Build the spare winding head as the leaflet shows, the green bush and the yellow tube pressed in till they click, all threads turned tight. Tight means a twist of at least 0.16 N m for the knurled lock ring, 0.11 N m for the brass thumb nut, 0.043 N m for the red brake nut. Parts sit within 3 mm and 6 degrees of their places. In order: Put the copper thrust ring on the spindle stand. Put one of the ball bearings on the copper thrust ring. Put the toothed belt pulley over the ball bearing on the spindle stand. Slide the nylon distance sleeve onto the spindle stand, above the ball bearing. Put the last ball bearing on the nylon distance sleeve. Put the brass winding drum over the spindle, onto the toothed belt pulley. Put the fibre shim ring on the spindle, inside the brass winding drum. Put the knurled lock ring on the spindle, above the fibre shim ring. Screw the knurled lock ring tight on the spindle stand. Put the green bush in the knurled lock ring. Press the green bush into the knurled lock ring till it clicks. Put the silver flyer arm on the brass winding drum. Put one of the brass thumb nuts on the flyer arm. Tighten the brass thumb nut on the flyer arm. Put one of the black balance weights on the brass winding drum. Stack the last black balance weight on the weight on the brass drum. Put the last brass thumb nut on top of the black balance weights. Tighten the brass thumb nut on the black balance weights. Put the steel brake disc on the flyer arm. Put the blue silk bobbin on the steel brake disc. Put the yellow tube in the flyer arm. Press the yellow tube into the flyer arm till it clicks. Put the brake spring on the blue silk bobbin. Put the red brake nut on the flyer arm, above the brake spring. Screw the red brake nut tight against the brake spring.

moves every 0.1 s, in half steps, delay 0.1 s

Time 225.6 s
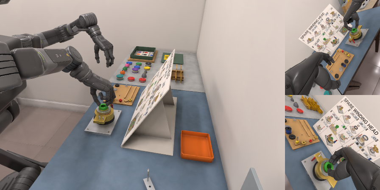C530 R461609423500600500597500526018t515531624i524563625m506563625r490540566l479539560e424540340 L451594496500600500419500558061t515491624i524415626m506415625r490460566l479460559e380573561

Rt500502500i500499500m500499500r500500501
Rt501508498i500497499m500497499r500500499l500501498
Rt501512497i499495499m500495498r500500497l501500497
Rt500499500i500501500m501500500r500500501l500500501
Rt499493502i501503501m500503501r500500502
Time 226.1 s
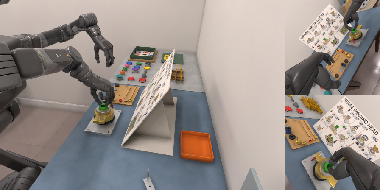C530 R461609423500600500597500526005t516538622i523559624m506559624r490540564l479539558e424540340 L451594496500600500419500558061t515491624i524415626m506415625r490460566l479460559e380573561

Ri501504501
hold
R500502498
R500506498
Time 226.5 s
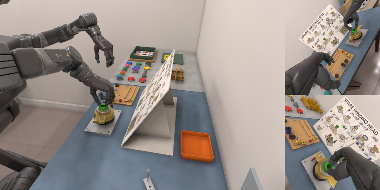C530 R461609423500600500597500526015t515532624i524562625m506562625r490540566l479539560e424540340 L451594496500600500419500558061t515491624i524415626m506415625r490460566l479460559e380573561

R498508498
R498508498
R498510498
R498514498
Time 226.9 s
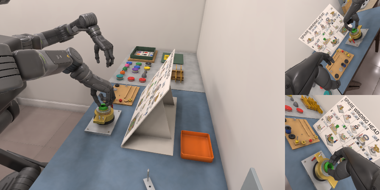C530 R462610423500600500597500526016t515531624i524562625m506562625r490540566l479539560e424541340 L451594496500600500419500558061t515491624i524415626m506415625r490460566l479460559e380573561

R498518498t501501500
R497522496
R497526496i500501501
R495528497
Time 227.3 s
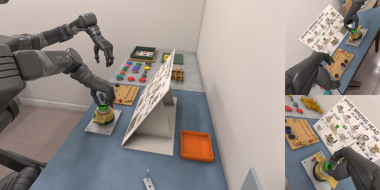C530 R462610423501600500597499526016t514530624i523561625m506562625r490540566l479539560e425541340 L451594496500600500419500558061t515491624i524415626m506415625r490460566l479460559e380573561

R495528497t502507499i500499500m500499500r500500499l500500499
R502500498500500500500t502510498i500499500m500498500r500500497l501500497
Rt502512497m500497499
Rt502512497i500497499r500500497l501501497
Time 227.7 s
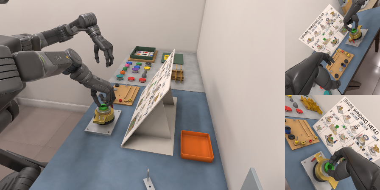C530 R462610423501600501597499525016t514530625i523561625m506561625r490540565l479539558e425542340 L451594496500600500419500558061t515491624i524415626m506415625r490460566l479460559e380573561

Rt502514496m500498499r500500497
Rr500500497l500500498
Rr500500497l500500498
Rt501501500i500504502m500504502r500500502l500500502
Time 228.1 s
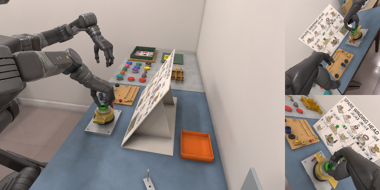C530 R461610423501600500597499526012t514531624i523558624m506558623r490540561l479540555e425542340 L451593496500600500418500558061t515491624i524415626m506415625r490460566l479460559e380573561

R504488499l500499503
R504474499t502502500
R500472498r500500502l500500502
R498484498t500501500r500500502l500500502
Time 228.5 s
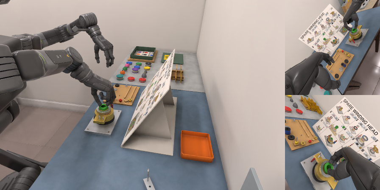C530 R462608423501600500597499525015t515532625i523562626m506561625r490540563l479539557e424541340 L451594496500600500418500558061t515491624i524415626m506415625r490460566l479460559e380573561

Rr500500502
Rt499499500l500500501
hold
Rt500499500
Rt500493502i500509502m500496497
Rt500479502i498523502m499484482
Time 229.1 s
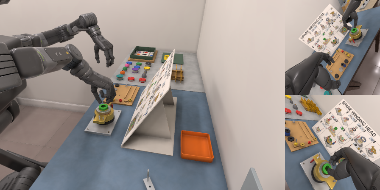C530 R462607423501600500597499526015t515531625i523562626m506561625r491540565l478539559e424540340 L451594496500600500419500558061t515491624i524415626m506415625r490460566l479460559e380573561

Rt500469501i495534500m499483465
Rt501468498i493532497m501489460
Rt500477496i494520495m501498471
Rt500487497
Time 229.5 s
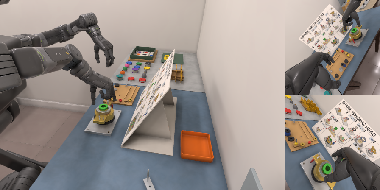C530 R462607423501600500597499526054t515501626i519597627m505543589r491540565l478539559e424540340 L451594496500600500419500558061t515491624i524415626m506415625r490460566l479460559e380573561

Rm500500494
Rm500500498
hold
R499496494t500503501i500497500
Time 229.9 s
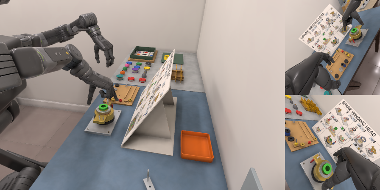C530 R462607423501600500597499526069t515488623i515602625m506543575r491540565l478539559e424540340 L451594496500600500419500558061t515491624i524415626m506415625r490460566l479460559e380573561

R501486484500502500500t500509501i500491500
R504480469500504500500t500514501i500491500
R511482447498506498500t500512499i500493498e477490464
R519488425498510498500t500510494i500492490
